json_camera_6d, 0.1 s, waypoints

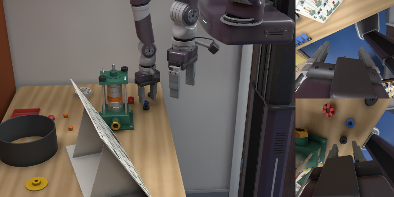R -2 0 1833, 1 90 44, 84 -24 49, 47. L 103 -34 1298, 1 90 43, 50 -38 78, 94. Base. Camera 855, -1 -90 -44
{"right": {"position": [-0.002, 0.000, 1.833], "rotation": [-0.546, -0.363, 0.755, 0.838, -0.242, 0.489], "gripper": 0.047}, "left": {"position": [0.103, -0.034, 1.298], "rotation": [-0.863, -0.210, 0.459, 0.505, -0.378, 0.776], "gripper": 0.094}, "base": [0.000, 0.000, 0.000]}

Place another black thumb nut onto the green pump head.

{"right": {"position": [-0.003, 0.003, 1.835], "rotation": [-0.533, -0.371, 0.761, 0.846, -0.233, 0.479], "gripper": 0.047}, "left": {"position": [0.103, -0.034, 1.298], "rotation": [-0.863, -0.210, 0.459, 0.505, -0.378, 0.776], "gripper": 0.094}, "base": [0.000, 0.000, 0.000]}
